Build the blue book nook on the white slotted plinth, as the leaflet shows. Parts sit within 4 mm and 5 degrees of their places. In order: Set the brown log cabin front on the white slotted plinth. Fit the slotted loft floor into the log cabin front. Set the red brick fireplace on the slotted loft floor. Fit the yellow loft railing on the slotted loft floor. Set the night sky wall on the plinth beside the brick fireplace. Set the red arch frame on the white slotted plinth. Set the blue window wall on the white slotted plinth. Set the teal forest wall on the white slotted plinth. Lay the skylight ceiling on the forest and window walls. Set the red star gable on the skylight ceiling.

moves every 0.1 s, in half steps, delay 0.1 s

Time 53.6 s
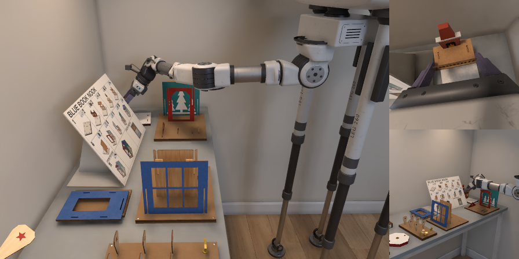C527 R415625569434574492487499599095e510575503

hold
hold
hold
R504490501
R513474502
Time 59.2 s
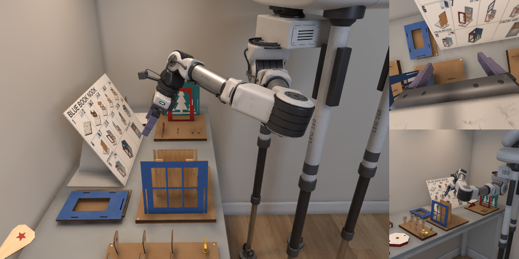C527 R463603458450587497494499600099e558567399

R564482417499502494460
R571486420500502493470
R576490423500500493500
R573492433500500493500
R563494443499502494500
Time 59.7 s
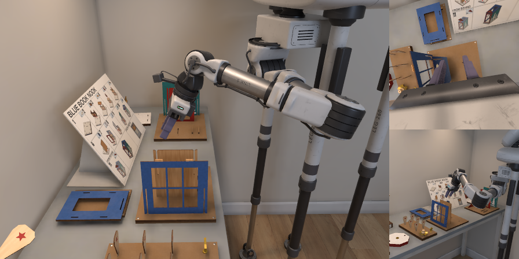C527 R480599437455589498495500600040e588570403

R547496454
R531496463499500497500
R514498478
hold
R501502498
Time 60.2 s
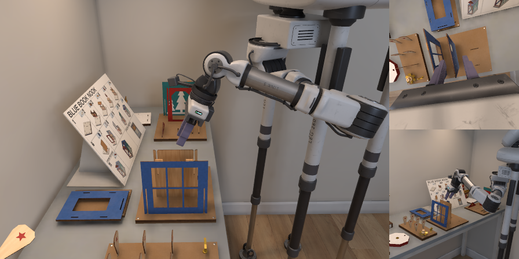C527 R491598426457590498496500600040e601572409

hold
R500504500
R493518500
R486534500501500498500
R481540500
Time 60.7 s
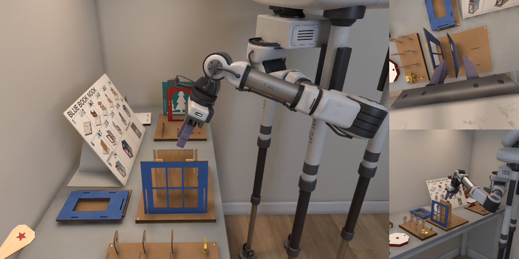C527 R491600425457590498496500600040e601573409

R482538498e484524495
R487532498
R490524501
R494512501
R497504501
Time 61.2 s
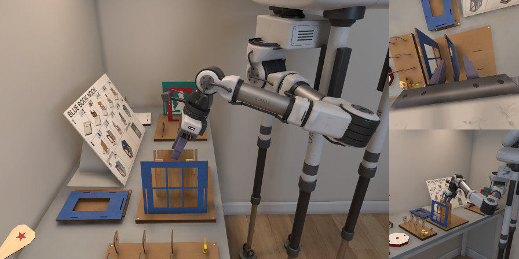C527 R487609425458591498496500600040e598577408

hold
R500500500500500500460
hold
hold
hold
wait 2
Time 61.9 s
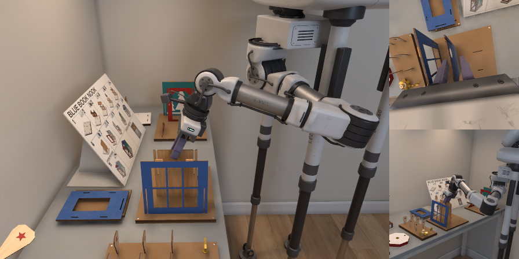C527 R487609425458591498496500600021e597578408

hold
hold
R500498500
R500484500
R497468501500502500500
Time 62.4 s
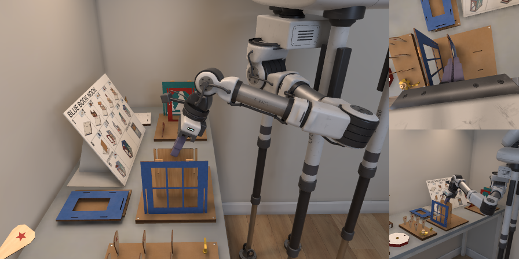C527 R487609425458591498496500600002e597578408

R493452507500508500500
R485440519500512500500
R471438541500516500500
R460444562500520500500
R453454579500522500500
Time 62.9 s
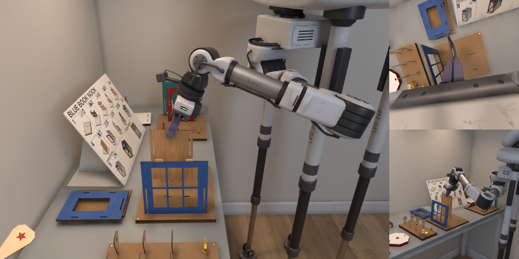C527 R482595431458591502506500600002e591570405

R452462588500524500500
R453468594502524501500
R455470598502524501500
R457472599500526500500
R459474600500526500500
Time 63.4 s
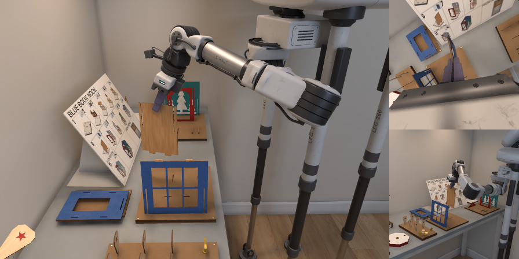C527 R470585456460591511527500596002e568559400

R462476602502524501500
R465474601501524503500
R465474601501526503500
R465474601500526500500
R465474601500526500500
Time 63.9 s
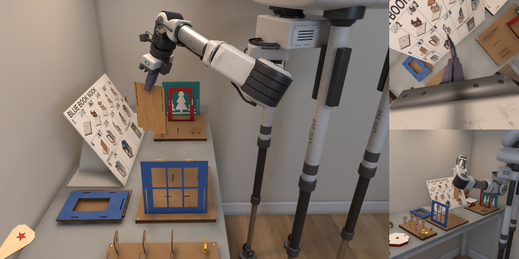C527 R461579483463591521549500587002e542550403

R463474600500526500500
R463474600502526501500
R463474600502526501500e405486555
R463474600502526501500
R462474599500526500500
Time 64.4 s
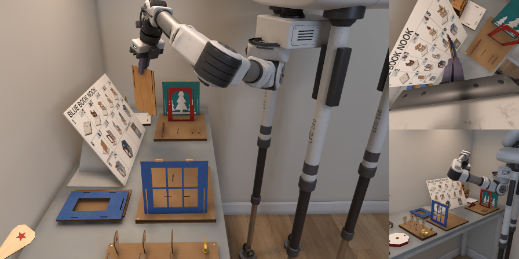C527 R451572509469591529568500573002e516543415

R459474600500526500500
R455474598502526501500
R452476595502526501500
R449478593501526503500
R445480591501526503500
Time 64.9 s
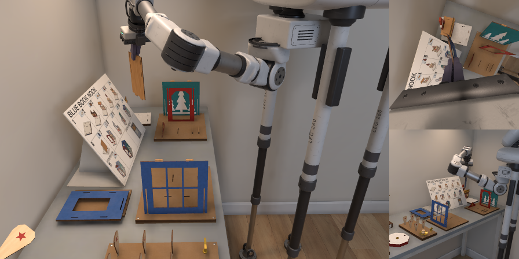C527 R440565536478591536584499555002e494539435

R440484588500526500500
R434488583500526500500
R427492579502526501500
R422500571501526503500
R418506563501524503500
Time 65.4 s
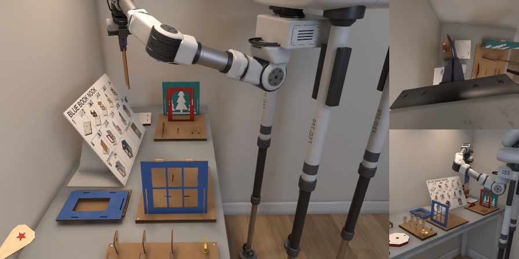C527 R423562558487591540594499533002e479539461

R422516550499522502500
R431522536500520500500
R449528519500516500500
R466528509501512503500
R483518501
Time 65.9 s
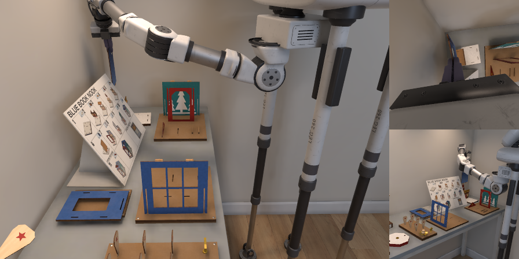C527 R406567569494591542599499515002e473543487

R494508498500502500500
hold
hold
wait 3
R503498499
hold
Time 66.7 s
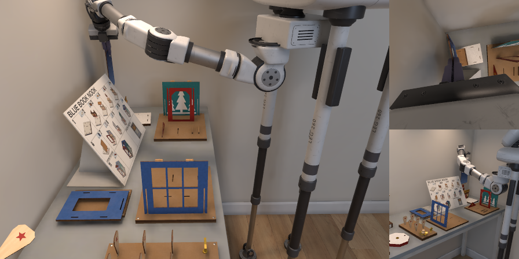C527 R405568569495591542599500513002e473545489

hold
hold
R484502499
R472504499501498503500
R479508499
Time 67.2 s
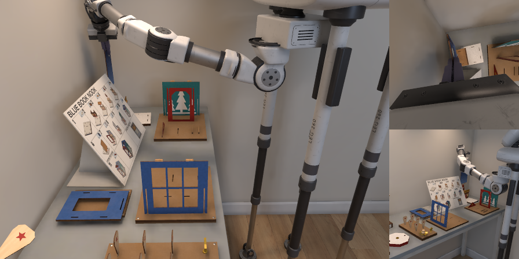C527 R403568569494590542599500513002e473544489

R494512498
R500520500
R500530500
R500542500
R500548500
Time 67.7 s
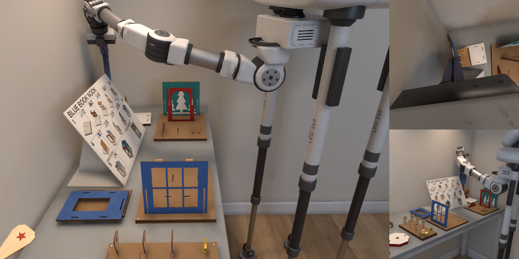C527 R401574569493590542599501514002e472547489

R500546500
R500538500
R500528500
R500518500
hold
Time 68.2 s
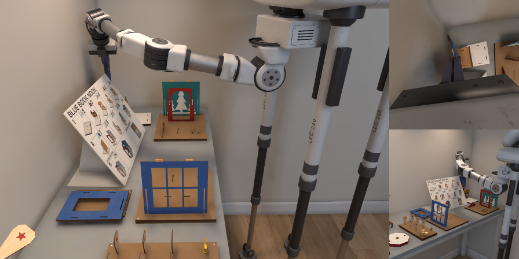C527 R401584569493590542599501514002e471552486

hold
hold
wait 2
R502524501
R502550501
R500562500
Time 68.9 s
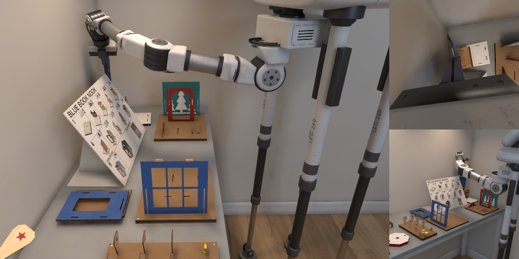C527 R401586569493590542599501514002e471554485

R500558500
R500548500
R500540500
R500530500
R500524500
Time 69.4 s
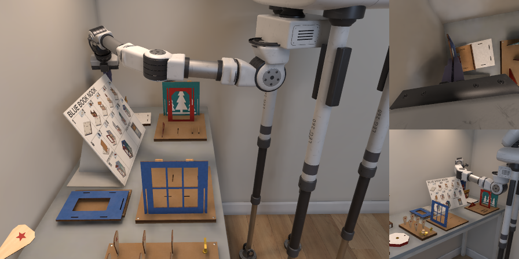C527 R401600569493590542599501514002e470561483

R500518500
R500514500
R500510500
hold
hold
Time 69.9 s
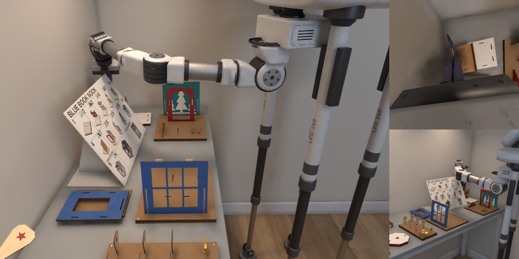C527 R401605569493590542599501514002e470563482

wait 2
R503502499
R503504499
R501506498
R500506500
R500504500
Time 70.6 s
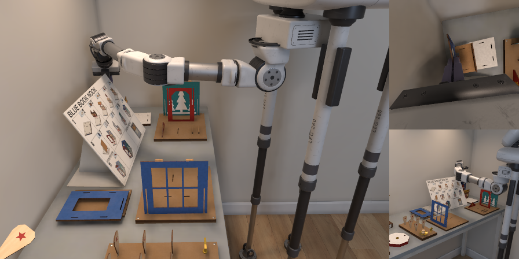C527 R401606569493590542599501514002e470564482

R500504500
R500506500
R500508500
hold
hold
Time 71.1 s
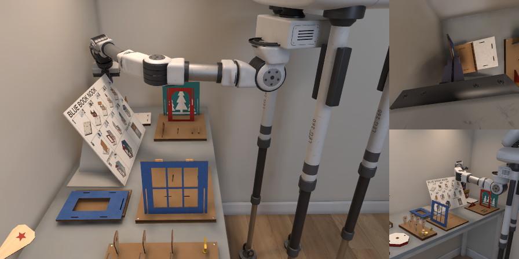C527 R401607569493590542599501514002e470564482

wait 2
R500502500
R500504500
R500506500
R500506500
R500504500
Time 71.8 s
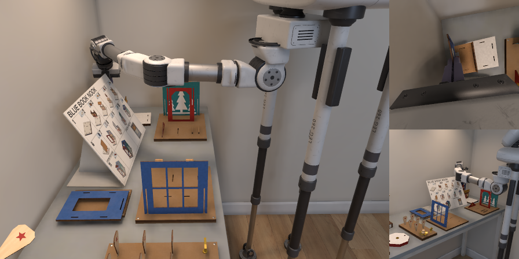C527 R401608569493590542599501514002e470565481

hold
hold
R500500500500500500538
hold
hold
hold
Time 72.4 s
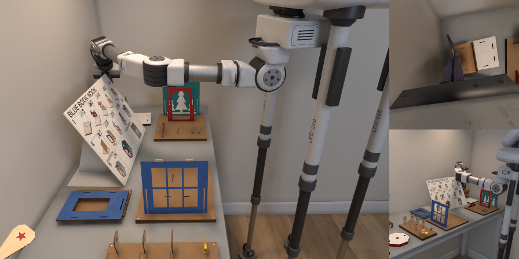C527 R401609569493590542599501514009e470565481

hold
hold
R500496500
R502480494
R502464489
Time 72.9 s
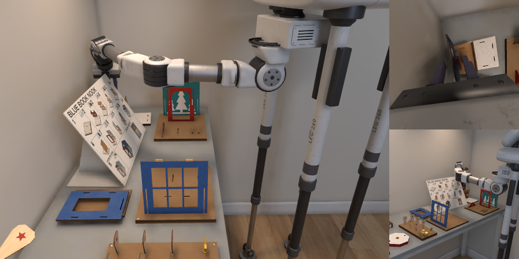C527 R402608569493590542599501514040e470565481

R510460488500494500500
R524464492502486501500
R548470496504476501500
R569478500504468501500
R583484501504464501500
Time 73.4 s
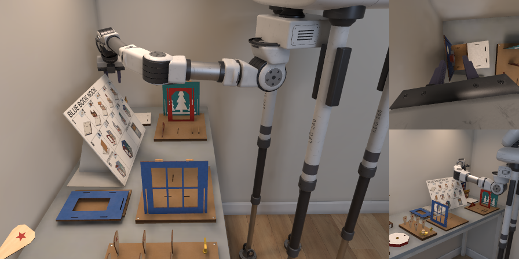C527 R409599566487589543596501527040e472560473

R585488501506462502500e518476443
R584490500506462502500e519478448
R583492501506462502500e518472462
R580494502506462502500
R578496501505462503500
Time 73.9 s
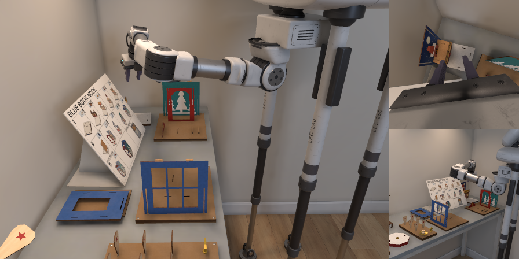C527 R431596567471587540582501558040e477553458

R577498500505462503500
R577500500503460502500
R575500499503460502500
R577500500505462503500
R576500497504462505500
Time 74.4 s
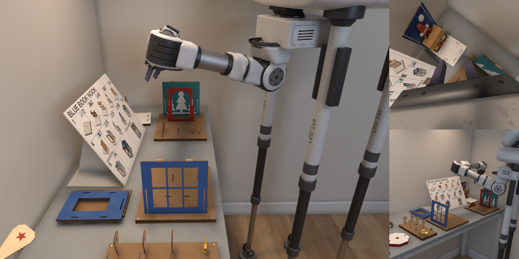C527 R451596567455584530557501582040e479543458

R577502495502462504500e490488541
R579502496502462504500e481508552
R579504496502460504500e481502562
R578506494501460506500
R578506494501462506500
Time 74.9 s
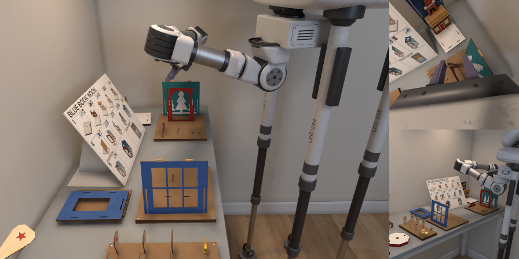C527 R472597565444581515525500597040e477540469

R571506494501466506500
R558508495499470504500
R539508495501476503500
R521506497501484503500
R509504497500492500500
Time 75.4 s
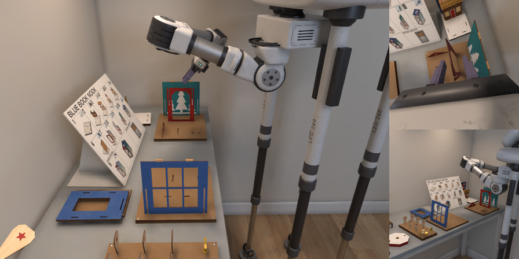C527 R487599564438579500499499600040e476536488

R503502499
hold
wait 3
R499502502
hold
hold
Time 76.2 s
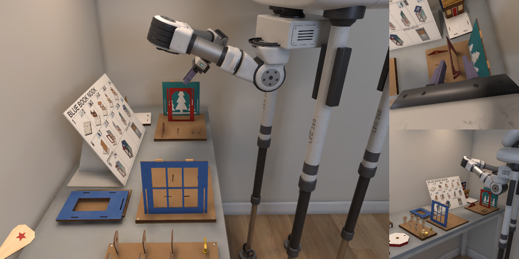C527 R488599564439579498496499600040e476536490

hold
R491516499
R479532499
R475536498
R477532499
R479526499
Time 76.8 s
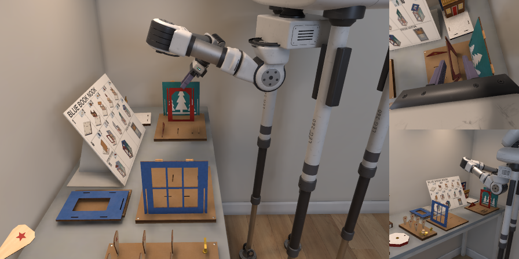C527 R484604564439579498497499600040e475539489

R484520499
R491512499
hold
hold
R500500500498498499460
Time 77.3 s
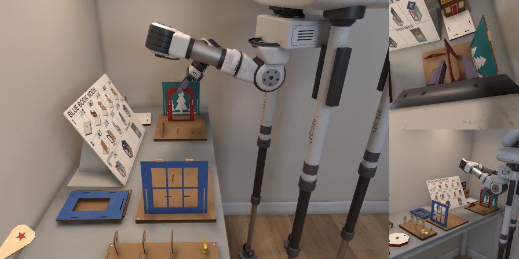C527 R481609564439579498497499600040e474541488

hold
R500500500500500500500
hold
hold
hold
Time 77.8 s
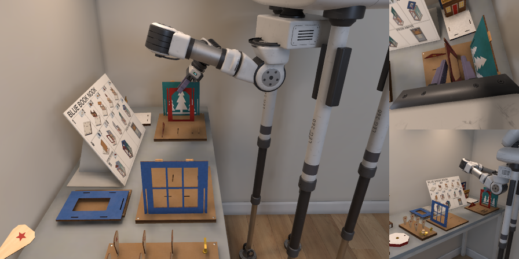C527 R481609564439579498496500600026e474541488

hold
hold
R500498500
R500486500
R497474501500502500500
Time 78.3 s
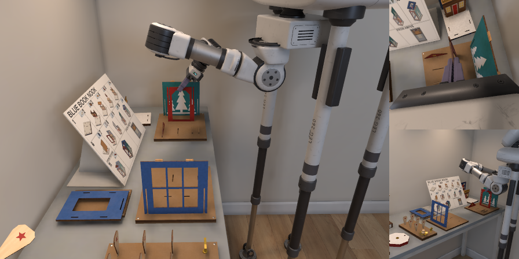C527 R481608564439579498496500600002e474541488

R491474503500512500500
R482480505500520500500
R471486507500528500500
R465490510500534500500
R462492511502538501500
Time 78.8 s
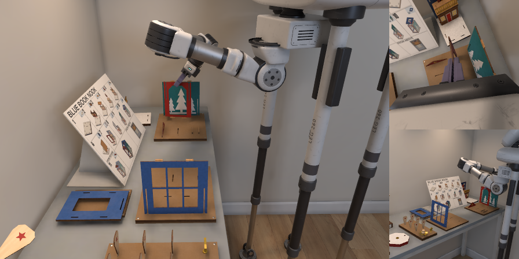C527 R476603565439579508512500599002e475538481

R461494513502538501500
R461494513500538500500
R462496514501538498500
R465498513501538498500
R465498513500536500500
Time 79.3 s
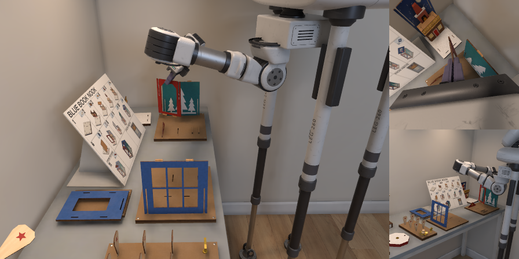C527 R466601568446579528545499589002e477541466

R465498513500536500500
R467498514500538500500
R465498513502538501500
R465498513502538501500
R466500511500538500500
